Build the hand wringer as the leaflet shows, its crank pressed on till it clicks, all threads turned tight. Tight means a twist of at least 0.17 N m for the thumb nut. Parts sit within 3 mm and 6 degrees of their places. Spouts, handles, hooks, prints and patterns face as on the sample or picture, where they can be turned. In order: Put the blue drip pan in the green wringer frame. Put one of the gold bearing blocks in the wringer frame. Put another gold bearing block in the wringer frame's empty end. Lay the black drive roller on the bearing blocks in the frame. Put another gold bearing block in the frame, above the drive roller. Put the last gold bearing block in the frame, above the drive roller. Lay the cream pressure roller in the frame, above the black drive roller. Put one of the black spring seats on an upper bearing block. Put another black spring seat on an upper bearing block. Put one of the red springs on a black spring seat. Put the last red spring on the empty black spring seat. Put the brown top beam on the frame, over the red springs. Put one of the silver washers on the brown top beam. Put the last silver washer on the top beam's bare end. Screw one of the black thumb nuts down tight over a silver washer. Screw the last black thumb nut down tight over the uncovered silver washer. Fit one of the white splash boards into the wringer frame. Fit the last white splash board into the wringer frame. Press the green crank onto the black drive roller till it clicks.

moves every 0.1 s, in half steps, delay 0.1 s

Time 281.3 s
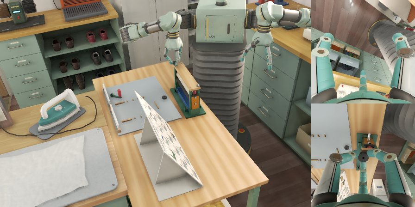C536 R508697609500600500592500462023t500481646i517509646m484510645e449663636 L611681570500600500403500523142t500582647i571459647m429459647e678640581

R502498501500634500500i492498497m504495498
R502498501500614500500
R502498501500588500500
R500496500500552500500
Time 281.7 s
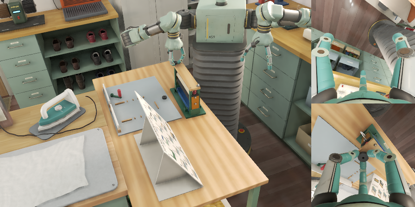C536 R509697609500600500541500409023t500481647i517510645m483509646e450667634 L611681570500600500403500523142t500582647i571459647m429459647e678640581

hold
hold
Ri494497497m506497497
R500498500498500499500
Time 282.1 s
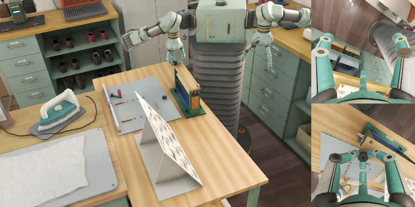C536 R509697609500600501525501403023t500481647i516510645m483509646e451669633 L611681570500600500403500523142t500582647i571459647m429459647e678640581

hold
hold
hold
R502498501499496502500t500505498i495498498m504498499
R502498501499494502500t500502499i498499499m501499499
